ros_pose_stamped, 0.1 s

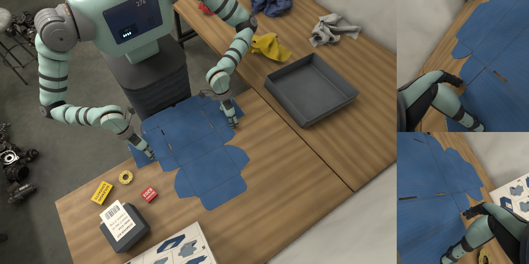R 351 -207 882, -9 -7 -99, 94 32 -11, 81, tips 13 -11 103, 18 88 105, 3 90 105. L 408 170 857, -10 7 -99, -100 1 10, 81, tips 12 10 103, 18 -89 104, 4 -90 105. Base. Camera 791 -159 1710, -41 19 -89, 53 84 -6
right_pose: {position: {x: 0.3509, y: -0.2074, z: 0.8819}, orientation: {x: -0.581, y: -0.811, z: 0.057, w: 0.018}}
right_gripper: {position: 0.0806}
right_thumb: {thumb_x: 0.0126, thumb_y: -0.0107, thumb_z: 0.1032}
right_index: {index_x: 0.0179, index_y: 0.0881, index_z: 0.1046}
right_middle: {middle_x: 0.0031, middle_y: 0.0896, middle_z: 0.1051}
left_pose: {position: {x: 0.4081, y: 0.1696, z: 0.8565}, orientation: {x: 0.702, y: -0.710, z: -0.061, w: 0.009}}
left_gripper: {position: 0.0806}
left_thumb: {thumb_x: 0.0124, thumb_y: 0.0104, thumb_z: 0.1032}
left_index: {index_x: 0.0177, index_y: -0.0890, index_z: 0.1042}
left_middle: {middle_x: 0.0035, middle_y: -0.0897, middle_z: 0.1053}
base: {forward: 0.0000, left: 0.0000, turn_left: 0.000}

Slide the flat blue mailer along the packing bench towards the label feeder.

right_pose: {position: {x: 0.3300, y: -0.2104, z: 0.8804}, orientation: {x: -0.519, y: -0.852, z: 0.058, w: 0.026}}
right_thumb: {thumb_x: 0.0132, thumb_y: -0.0108, thumb_z: 0.1035}
right_index: {index_x: 0.0178, index_y: 0.0894, index_z: 0.1045}
right_middle: {middle_x: 0.0030, middle_y: 0.0896, middle_z: 0.1051}
left_pose: {position: {x: 0.4084, y: 0.1697, z: 0.8561}, orientation: {x: 0.701, y: -0.710, z: -0.061, w: 0.010}}
left_thumb: {thumb_x: 0.0125, thumb_y: 0.0105, thumb_z: 0.1032}
left_index: {index_x: 0.0178, index_y: -0.0925, index_z: 0.1022}
left_middle: {middle_x: 0.0035, middle_y: -0.0902, middle_z: 0.1053}
base: {forward: 0.0000, left: -0.0001, turn_left: 0.000}
